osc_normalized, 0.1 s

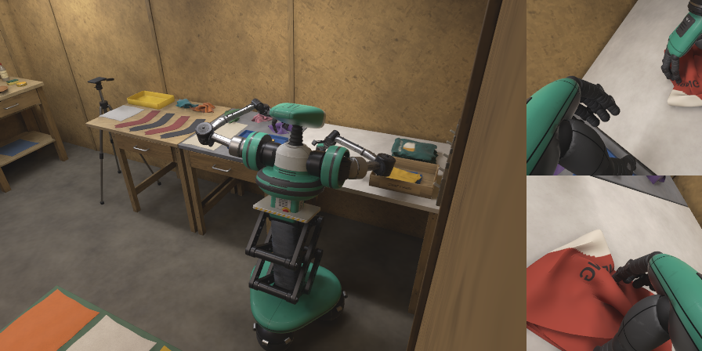R 507 20 16, 1 2 -100, 71 70 2, 95, tips 15 -10 123, 21 95 127, 4 104 125, -12 104 122, -28 103 103. L 454 249 201, 14 -10 -99, -81 56 -17, 52, tips 15 -13 124, 21 -80 125, 4 -81 125, -12 -81 122, -28 -82 109. Base. Camera -1386 -655 1164, 74 42 -53, 46 -88 -5

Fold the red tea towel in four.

[-0.007, -0.027, 0.003, 0.007, 0.003, 0.100, -0.93, -0.006, 0.006, -0.002, 0.000, 0.000, 0.000, 0.000, 0.000, 0.000, 0.000, 0.000, 0.000, 0.000, 0.000, 0.000, 0.000, 0.000, 0.000, 0.000, 0.000, 0.000, -0.09, 0.000, 0.000, 0.000, 0.000, 0.000, 0.000, 0.000, 0.000, 0.000, 0.000, 0.000, 0.000, 0.000, 0.000, 0.000, 0.000, 0.000, 0.000]
